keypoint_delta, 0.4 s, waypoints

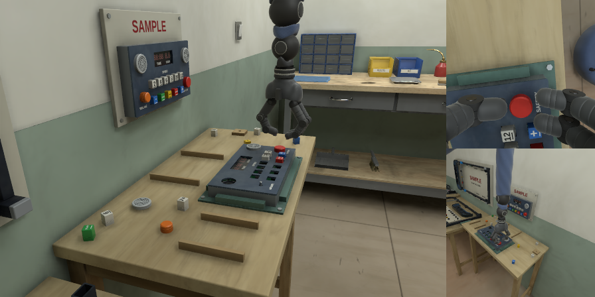R 176 321 991, 1 100 0, 86 0 -51, 30, tips 0 -26 158, 15 26 160, -15 26 160. Base. Camera 404, -1 34 94, 100 2 0

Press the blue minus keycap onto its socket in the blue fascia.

R543501591506500482504498512t500502500i500496500m500496500 B500500500
